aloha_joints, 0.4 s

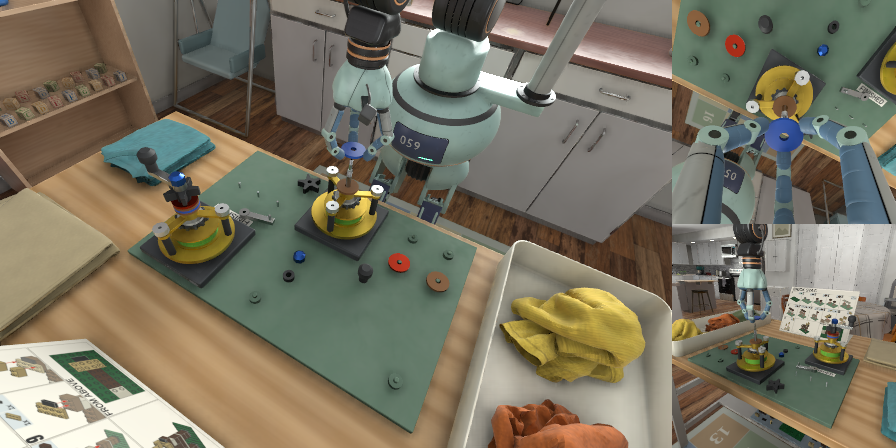R joints 8 11 124 2 38 81, 369 -52 211, 1 0 -100, 0 -100 0, 38, tips 0 -27 146, 24 14 146, -23 13 146. Torso joints 281. Base. Camera 821 136 553, -60 -27 -75, -49 87 8
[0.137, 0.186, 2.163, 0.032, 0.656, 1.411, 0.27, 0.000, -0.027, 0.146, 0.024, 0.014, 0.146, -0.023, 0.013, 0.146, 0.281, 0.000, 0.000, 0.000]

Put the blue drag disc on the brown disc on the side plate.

[0.136, 0.212, 2.167, 0.032, 0.626, 1.411, 0.16, 0.000, -0.017, 0.143, 0.011, 0.007, 0.141, -0.010, 0.006, 0.141, 0.281, 0.000, 0.000, 0.000]
